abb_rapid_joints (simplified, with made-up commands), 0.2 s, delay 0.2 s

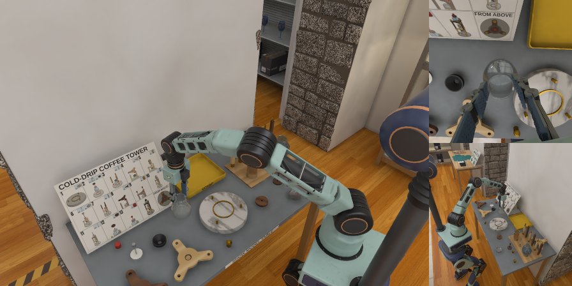R joints -24 51 -28 73 25 63 -5, 632 80 895, 0 0 -100, -3 -100 0, 49. Torso joints 331. Base. Camera 62 721 1846, 42 -66 -62, -85 -53 -1
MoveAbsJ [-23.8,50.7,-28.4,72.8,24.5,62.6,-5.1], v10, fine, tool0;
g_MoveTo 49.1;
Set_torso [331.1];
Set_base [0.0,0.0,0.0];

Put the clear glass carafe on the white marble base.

MoveAbsJ [-24.9,37.8,-32.5,92.8,23.0,56.6,-11.7], v400, fine, tool0;
g_MoveTo 39.0;
Set_torso [332.0];
Set_base [-0.2,0.1,0.0];
